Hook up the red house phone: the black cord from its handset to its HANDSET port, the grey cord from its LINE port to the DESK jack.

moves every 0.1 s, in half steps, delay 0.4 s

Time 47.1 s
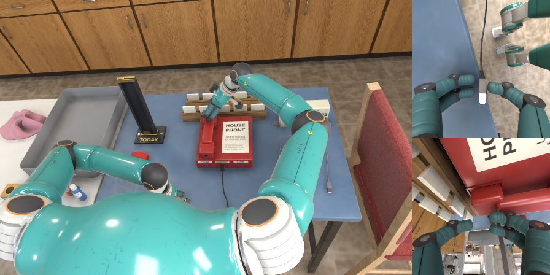C550 R476695438445581517471500404025t500478629i512520631m488520631e547643364 L444720350500600500463500407018t500518629i512483631m488483631e374662375

Lt500496500i500505500m500505500
Lt500501500i500500499m500505500
Lt500499499i500502499m500501499
Lt500497497i500503497m500501498
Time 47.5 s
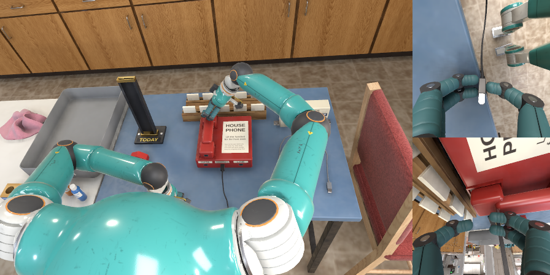C550 R476695438445581517471500404025t500478629i512520631m488520631e547643364 L444720350500600500463500407008t500514630i512489631m488489631e374662375

Lt500494496i500505497m500502497
L501500502t500494496i500506497m500503498
L500492504t500494497
L499484507i500507497
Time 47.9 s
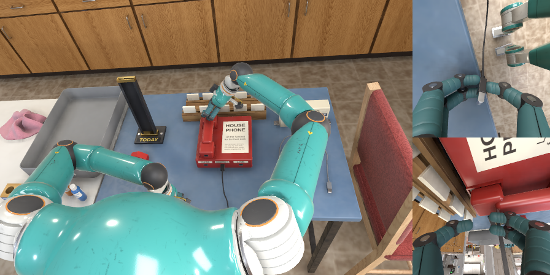C550 R476695438445581517471500404025t500478629i512520631m488520631e547643364 L444720350500600500463500407005t500514630i512490631m488493630e374662375

L495480513
L490480518m500502500
L490480522
L493482519
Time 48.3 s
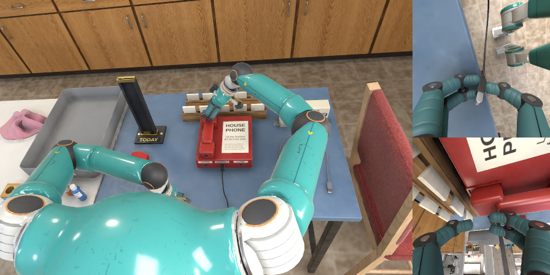C550 R476695438445581517471500404025t500478629i512520631m488520631e547643364 L444719351500600500463500407003t500513629i512490631m488495629e374662375

L497490512
hold
hold
hold
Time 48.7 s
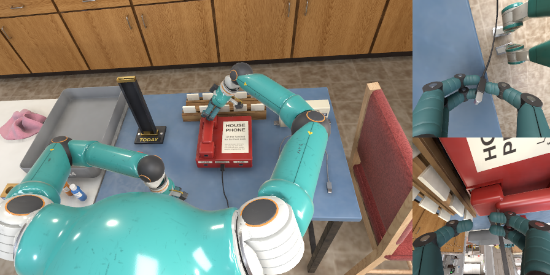C550 R476695438445581517471500404025t500478629i512520631m488520631e547643364 L443714354500600500462500407002t500512629i512490631m488495629e371657376

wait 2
L499500513491508495500
L499500527482516489500
L497500543473524479500
L499500551467530471500
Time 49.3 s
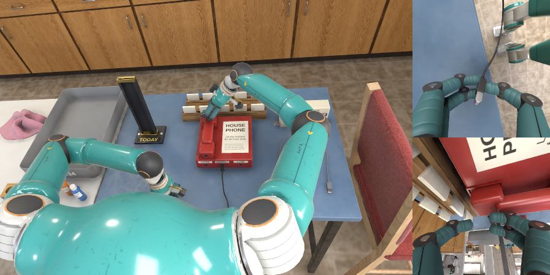C550 R476695438445581517471500404025t500478629i512520631m488520631e547643364 L442713355500600500463500407002t500512629i512490631m488496629e371657376

L500502557465532466500t500494498i500509496m500502499
L500502557466532463500
L499504555470530463500
Ri500518508 L501504550476528467500
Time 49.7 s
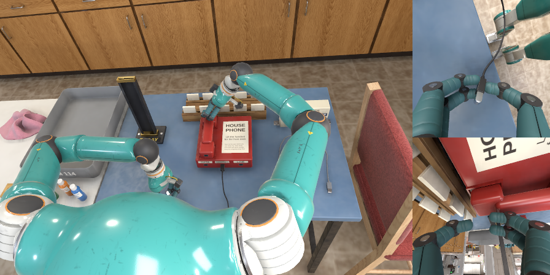C550 R476695438445581517471500404025t500478629i512520631m488520631e547643364 L442713363512597480447490416002t500512629i512490631m488496629e361654373

L499508542481520473500
L500514533487512482500
L498520525496506491500
Ri500517507 L498518521
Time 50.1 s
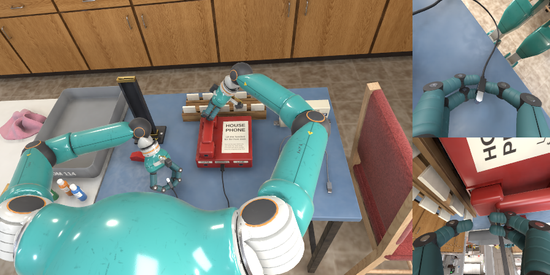C550 R476695438445581517471500404025t500478629i512520631m488520631e547643364 L443713374529584455427489432002t500512630i512490632m488496629e357657371

L499512512500500500500
hold
hold
hold
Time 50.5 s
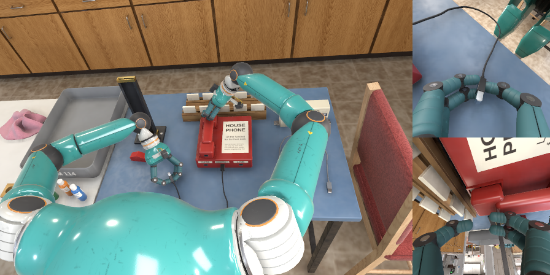C550 R477695438445581517471500404025t500478629i512521631m488520631e547643364 L442716380534579449423492437002t500512630i512490632m488496629e360660370

Lt500497498i500505497m500501499
Lt500500499i500501500m500501500
Lt500502500i500498500m500498500
Lt500503500i500497500m500497500
Lt500504500i500496500m500495500
Lt500507500i500492499m500488500
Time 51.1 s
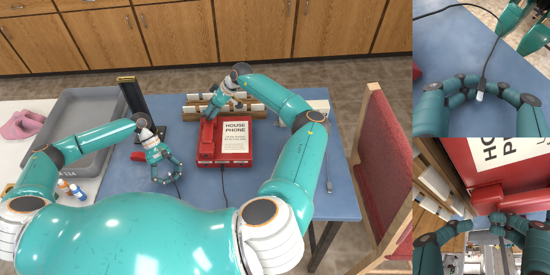C550 R476695438445581517471500404025t500478629i512521631m488520631e547643364 L442717380534579449423492437002t500512630i512490632m488496629e360660370

Lt500509501i500490499m500486501
Ri500517506 Lt500506500i500492499m500488501
Li500496500
Li500499500
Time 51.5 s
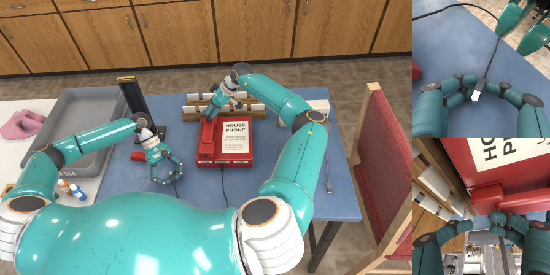C550 R476695438445581517471500404025t500478629i512521631m488520631e547643364 L442717380534579449423492437007t500515630i512488632m488494629e360660370

hold
hold
Ri500516506 L496494506502502499500
L492480512504502500500
